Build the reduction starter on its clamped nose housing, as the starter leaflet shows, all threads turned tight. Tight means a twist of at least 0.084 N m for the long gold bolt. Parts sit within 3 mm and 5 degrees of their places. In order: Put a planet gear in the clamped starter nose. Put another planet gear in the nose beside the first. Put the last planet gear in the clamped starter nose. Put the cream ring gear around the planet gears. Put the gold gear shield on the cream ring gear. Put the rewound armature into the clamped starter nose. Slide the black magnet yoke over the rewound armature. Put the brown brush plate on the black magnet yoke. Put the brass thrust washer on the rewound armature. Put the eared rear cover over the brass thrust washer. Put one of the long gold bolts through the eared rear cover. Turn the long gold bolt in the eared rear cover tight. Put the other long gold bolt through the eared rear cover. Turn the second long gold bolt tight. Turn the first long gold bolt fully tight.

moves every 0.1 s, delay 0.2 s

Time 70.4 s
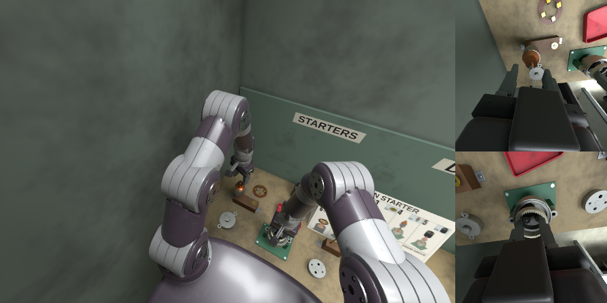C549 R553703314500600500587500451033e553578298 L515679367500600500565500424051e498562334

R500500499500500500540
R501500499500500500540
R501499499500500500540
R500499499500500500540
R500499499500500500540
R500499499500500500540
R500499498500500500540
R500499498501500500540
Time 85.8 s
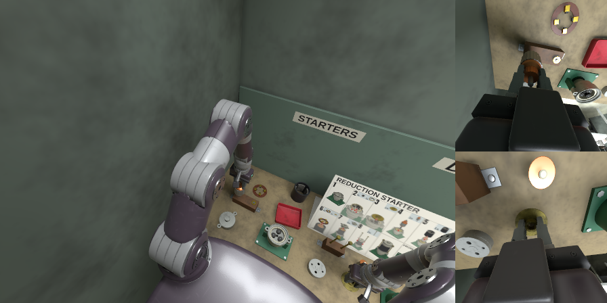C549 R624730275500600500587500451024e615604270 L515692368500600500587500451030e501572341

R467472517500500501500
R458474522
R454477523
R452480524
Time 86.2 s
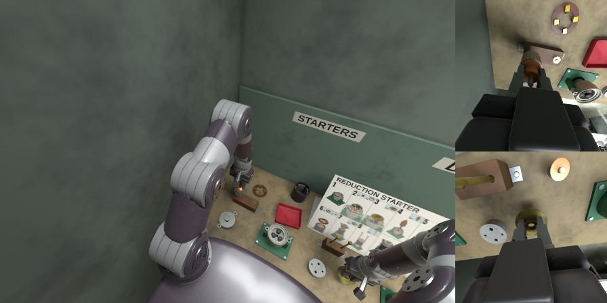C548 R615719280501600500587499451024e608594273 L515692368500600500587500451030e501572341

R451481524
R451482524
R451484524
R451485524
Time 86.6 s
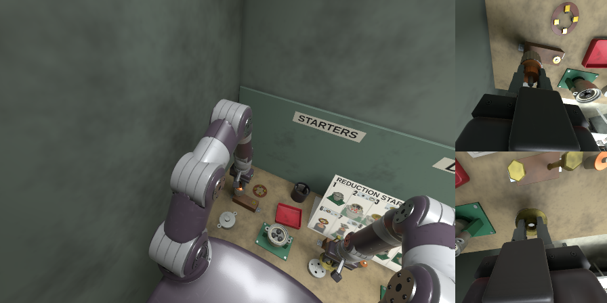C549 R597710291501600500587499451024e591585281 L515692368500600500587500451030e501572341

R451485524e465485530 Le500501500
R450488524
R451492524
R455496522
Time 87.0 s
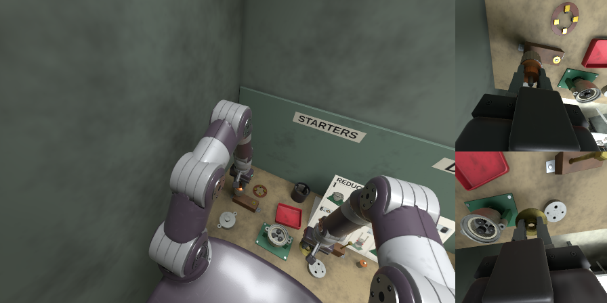C549 R578705302500600500587499451024e575579289 L515693368500600500587500451030e501573341

R459498519
R466500516501500501500
R473500513
R482500510
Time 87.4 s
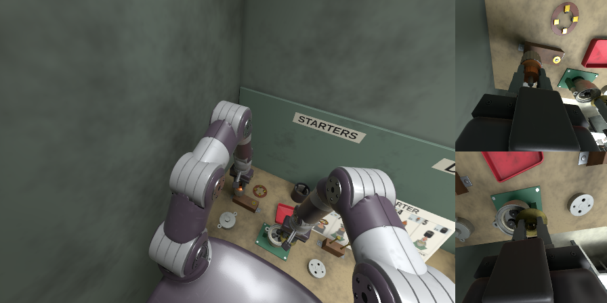C549 R561703311501600500587499451024e560578294 L515693367500600500587500451030e502573340

R488501506
hold
hold
R500499499
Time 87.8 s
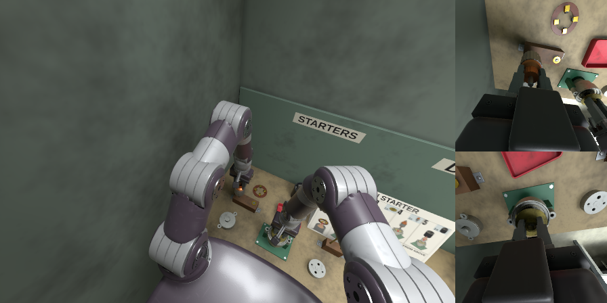C549 R554704314500600500587500451024e554579296 L515693367500600500587500451030e501573340

hold
R500500499
R500504499
R500508499
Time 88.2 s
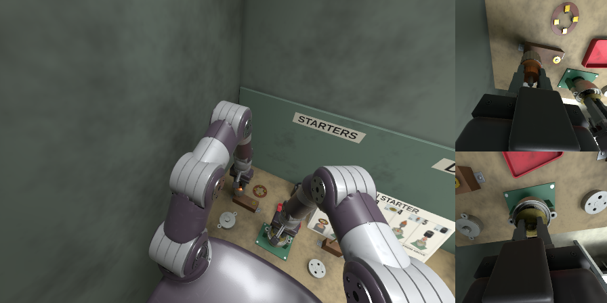C549 R553704315500600500587500451024e554579297 L515693368500600500587500451030e501573340

R500510499
R500509499
R500508499
R500507499
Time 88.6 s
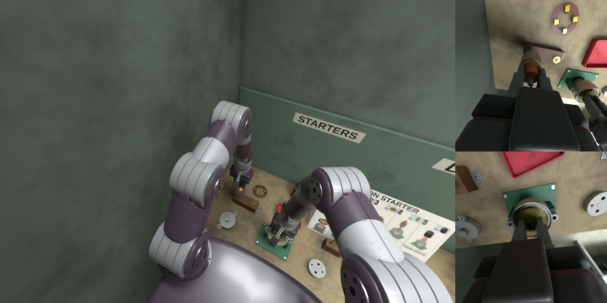C549 R554707314500600500587500451024e554581298 L515693367500600500587500451030e501573340

hold
R500501499
hold
hold
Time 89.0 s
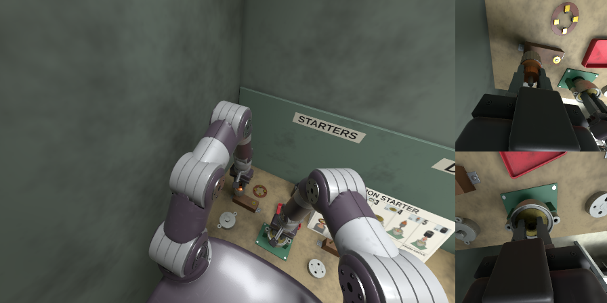C549 R554710315500600500587500451024e554584299 L515693368500600500587500451030e501573340

R500500499500500500512 L500491499
L500482499
L502473498
R500498499 L504470495
R500490498 L508469488
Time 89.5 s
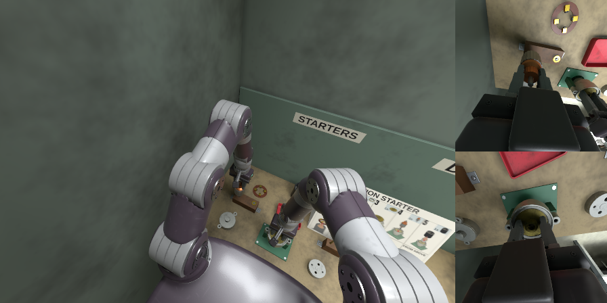C549 R554710314500600499587499451036e554584298 L515691367500600500587500451030e501571339

R502481497 L514471482
R508475494 L522475472
R516475490 L528478463
R528480484 L531480458
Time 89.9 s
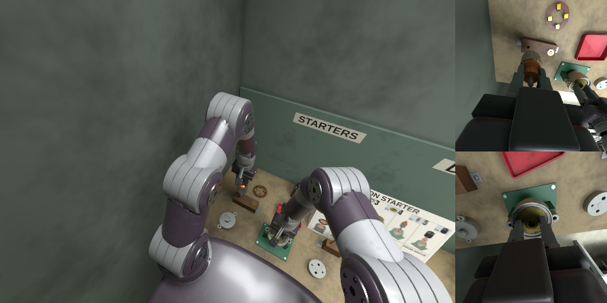C549 R554706314500600500587500451036e554581297 L518680363500600500587500451030e501563332

R538486479 L532482457
R543491476 L533484456
R544495476 L533487456
R542499478 L532490456
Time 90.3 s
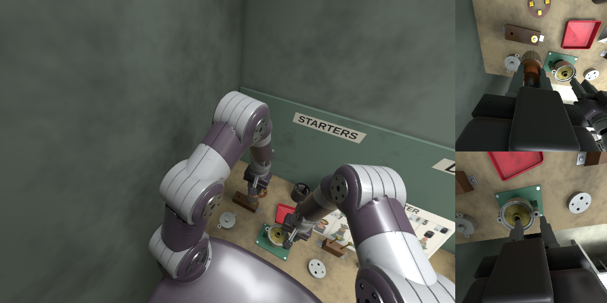C549 R564698309500600500587500451036e562572292 L530673348500600500587500451030e507556321

R538502479 L531492458
R529503483 L529494462
R521502488 L525495466
R511501493 L520496472
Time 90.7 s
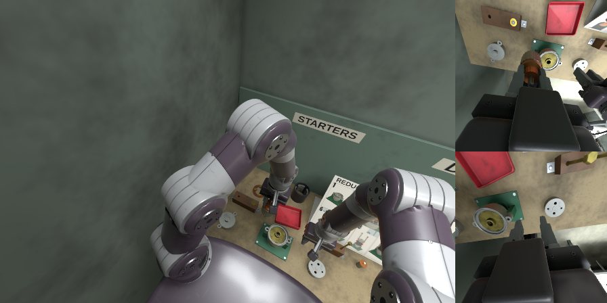C549 R580697300499600500587501451036e575571287 L543670330500600500587500451030e513554309

L516497477
L511498484
L507499490
L503498495
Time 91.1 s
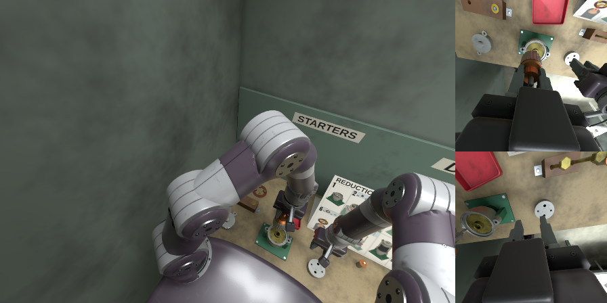C549 R586698297500600500587500451036e580571285 L552670318500600500587500451030e517554302

hold
hold
hold
hold
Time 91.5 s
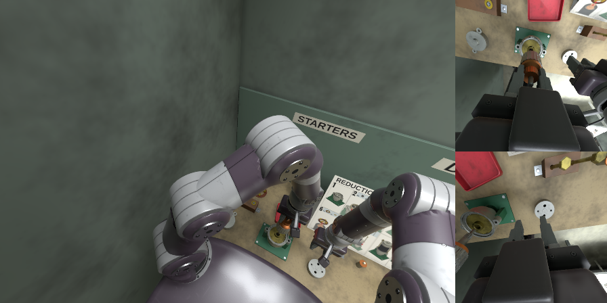C549 R586698297500600500587500451036e580571285 L554671315500600500587500451030e519555301

hold
L498496500
R498499499
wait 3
L499501499
L498507498
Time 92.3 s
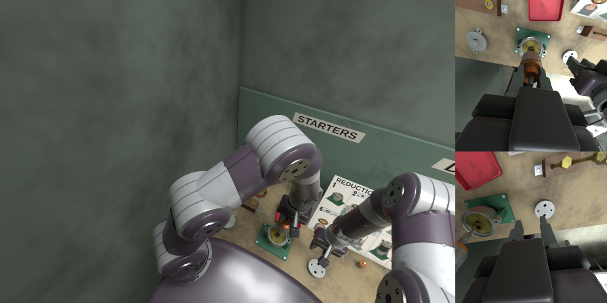C549 R586698297500600500587500451036e580571285 L554671316500600500587500451030e519555301

L498509498501500500500
L498508499
L499506499
L498506499
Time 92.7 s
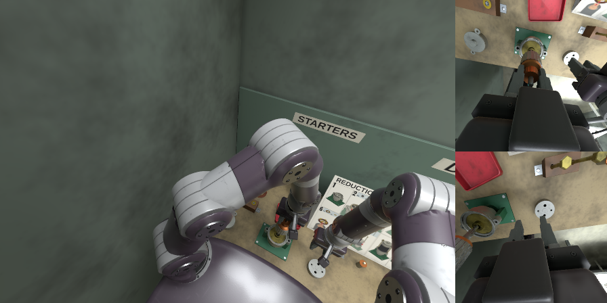C549 R586698297500600500587500451036e580571285 L554675315500600501587500451030e521557302

L498506499
L498505499
L499501499
L499498499
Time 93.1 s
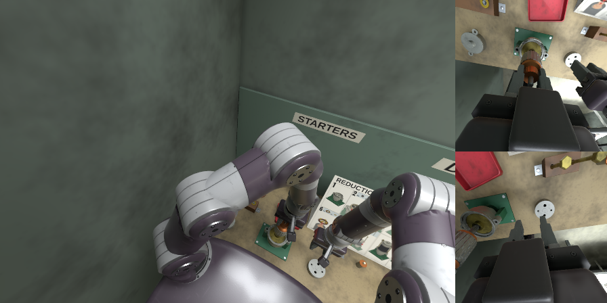C549 R586698297500600500587500451036e580571285 L553679315500600501587500451030e523560302

hold
hold
L499500499
L499505499
L498507499
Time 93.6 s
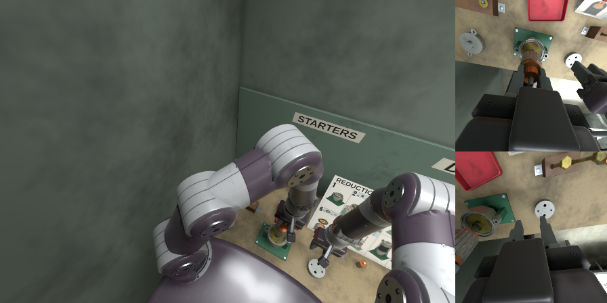C549 R586698297500600500587500451036e580571285 L553680315500600501587500451030e524561303

L499506500
L499506500
L499505499
L498502499
